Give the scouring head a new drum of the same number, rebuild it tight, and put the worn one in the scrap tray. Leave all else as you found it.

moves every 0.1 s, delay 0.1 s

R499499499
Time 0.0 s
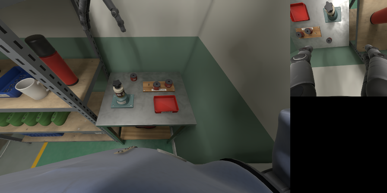C555 R450546385500600500401500512152t500408677i515590678m485590678e545449325

B498502498
B494507491
B489515482
B483522473
B478529466
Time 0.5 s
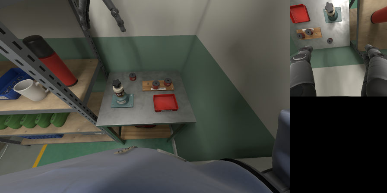C555 R450546384499600500401500512152t500408677i515590678m485590678e544449324

B473536458
B469542451
B465548443
B463551440
B460556435
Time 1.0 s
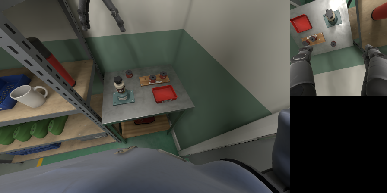C555 R450546384500600500401500512152t500408677i515590678m485590678e545449324

B460557434
B458560431
B458560431
B459558432
B460556435
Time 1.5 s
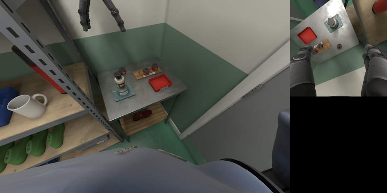C555 R450546385500600500401500512152t500408677i515590678m485590678e546449325

B462553437
B466548444
B469543449
B472538456
B477531464
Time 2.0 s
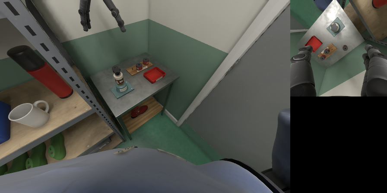C555 R450546385500600500401500512152t500408677i515590678m485590678e546450325

B481525471
B487517480
B493509489
hold
R502499499
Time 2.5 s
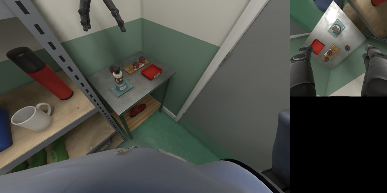C555 R450546385500600500401500512152t500408677i515590678m485590678e546450325

hold
hold
hold
hold
hold
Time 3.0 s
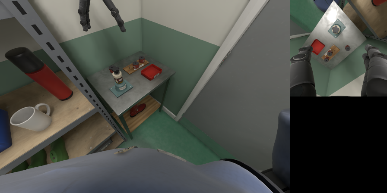C555 R450546384500600500401500512152t500408677i515590678m485590678e546449325

hold
R500508495500507500500t500508500i500492500m500492500
R501517490500515500500t500512500i500488500m500488500e506507508
R501523488500519499500t500511500i500489500m500489500e506506506
R501524488500520500500t500509499i500490499m500490499e508509510
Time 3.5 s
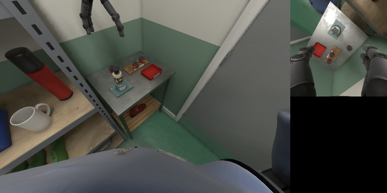C555 R450552382500600500404500529138t500419677i515579679m485579679e547451326

R501525488500519500500t500507500i500489500m500489500
R502526489500520500500t500506500i500489500m500489500
R501525489500520500500t500506500i500488500m500488500
R501524490500519500500t500507500i500489500m500489500
R501525490500520500500t500507500i500489500m500489500
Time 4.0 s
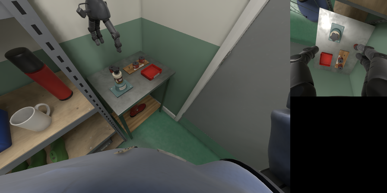C555 R451566377500600500421500561111t500429677i515563678m485563678e553460335

R500525490500520500500t500508500i500488500m500488500e506519516
R500526491500520500500t500508500i500488500m500488500e504519515
R500525492500519500500t500509500i500488500m500488500
R500524494500517500500t500509500i500495500m500495500
R500521496500515500500t500509500i500495500m500495500
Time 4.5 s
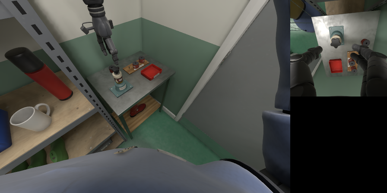C555 R452580373500600500447500585084t500441677i515547678m485547678e556470343

R499514498500511500500t500509500i500496500m500496500
R499507498500506500500t500509500
R499502498t500502500
Rt500511498i500490498m500490498
Rt500501500i500499500m500499500
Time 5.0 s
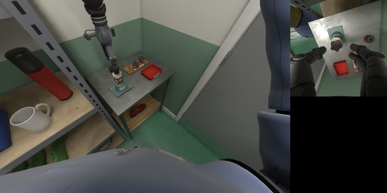C555 R452584372500600500456500590068t500451677i515542678m485542678e556473346

Rt500511498i500493499m500493499
Rt500500501i500505501m500505501
hold
R499499498t500497501
Ri500502500
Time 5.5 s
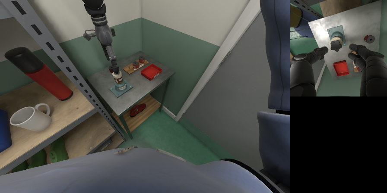C555 R452584372500600500456500590065t500456677i515543678m485543678e556473346

hold
hold
R501506495t500505500i500496500m500496500
R503513492i500495500m500495500
R503520492t500505500i500495500m500495500e502510506
R502522495t500506500i500495500m500495500
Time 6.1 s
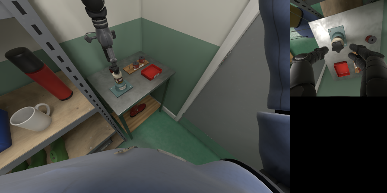C555 R453588370500600500456500590058t500459677i515540678m485540678e557476347

R500519496t500506500i500495500m500495500
R499513498t500506500i500495500m500494500
R499506499t500506500i500495500m500494500
Rt500506500i500495500m500494500
Rt500506500i500495500m500494500
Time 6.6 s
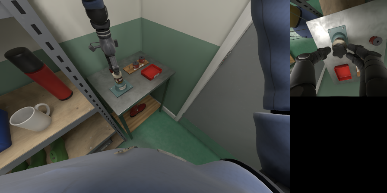C555 R453595369500600499456500590043t500467677i515533678m485533678e557479349

Rt500506500i500495500m500494500
R499499499t500501500i500495500m500499500
Ri500495500
Rt500500499i500494500m500500499
Rt500513496i500493498m500490497
Rt500521493i500487496m500483495
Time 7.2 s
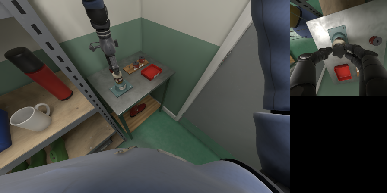C555 R453595369500600500456500590034t500472677i515526678m485530678e557479349

Rt500523492i500486495m500482495
R499499499501499500500i500486495
R499499499500494500500
R499499499500486500500
R499499499500476500500t500523491i500484494m500481494e496491495
R499499499500467500500t500526489i500482493m500479493
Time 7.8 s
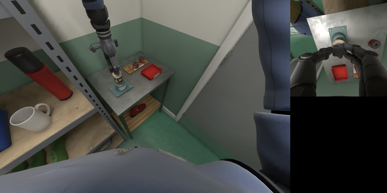C555 R453595369500600500441500580033t500472677i515526678m485529678e556477348

R499499500500457500500t500529488i500480493m500477493
R498498500500451500500e493485490
R498498500500448500500
R498498500500448500500e491482487
R497498500500448500500
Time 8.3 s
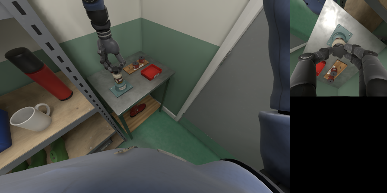C555 R454596370500600500400500508032t500473676i515525678m485529678e553469342

R497498500500449500500e490483487
R496498500500448501500
R496498499500446501500e489483485
R496498499500446500500e487482484
R495498498500446500500e485483484
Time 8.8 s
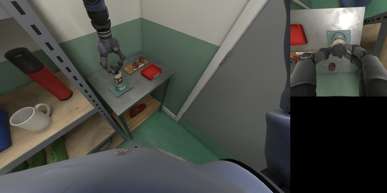C555 R454595370500600500434500424032t500472677i515525678m485528678e548459334

R495498498500446500500e486484484
R495498498500446501500e486485484
R495498497499445500500e485485484
R495498497499446500500e484486484
R495498496500446500500e484487483
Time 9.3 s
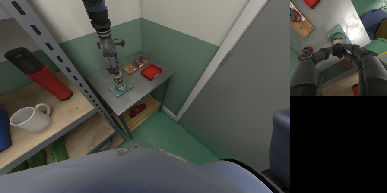C555 R454596370500600500526500403032t500472677i515525678m485528678e540451325

R496498496500446501500e483487482
R496498495499446500500e482488482
R497498495499447500500e481489483
R497498495500449500500e481490483
R498498495500453500500e490496492
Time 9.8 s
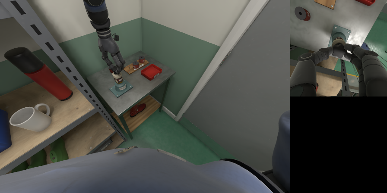C555 R453595370500600500594500465032t500472677i515525678m485528678e531444315

R498498495499455500500e496500498
R499498495499457500500e500502502
R499498495500457500500e500501502
R499498495500457500500e500501502
R500498495499457500500e500502502
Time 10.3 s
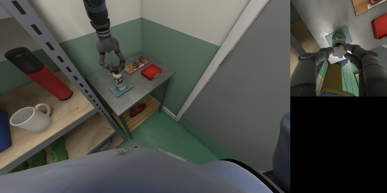C555 R453595370500600500591500542032t500473676i515526678m485529678e530443314

R500498496499458500500e499501501
R501498496500461500500e506504507
R501498497500468500500e512508514
R501498497500482500500
hold
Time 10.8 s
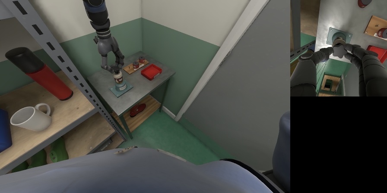C555 R453595370500600500551500586032t500473676i515526678m485529678e533444316

hold
Rt500525490i500481493m500479493e506506509
Rt500512496i500491497m500490497e510508512
R501498498499502500500t500499500i500500501m500499500e510509512
Rt500498500i500502500m500501500e508508511
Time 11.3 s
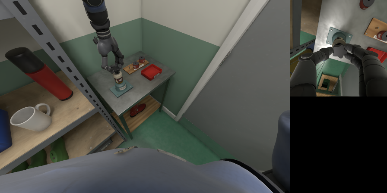C555 R453595370500600500551500586034t500472677i515527678m485530679e536446319

R501499498500504500500t500497500i500503500m500502500
R501499498500508500500t500497500i500503500m500503500
R500499499500517500500t500490500i500509500m500509500
R499499499500526500500t500490499i500511499m500507499
R499500499500539500500t500492500i500511499
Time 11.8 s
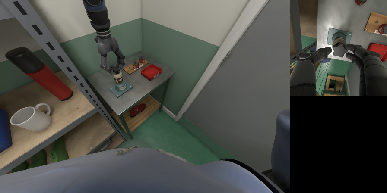C555 R453595370500600500570500572051t500463677i515536679m485537679e539449323

R499500500500548500500i500504499
R499499500500552500500i500499500
R499499499500553499500e511517517
R499500498500553499500
R499500498500554499500
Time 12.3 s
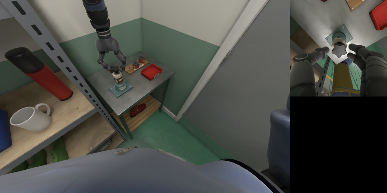C555 R453595370500600500599500488057t500460677i515539678m485539678e546457333

R499499500500553500500e511519518
R499499500500554500500
R499499499500553500500
R499500499501551499500e507519514
R500499499500550499500
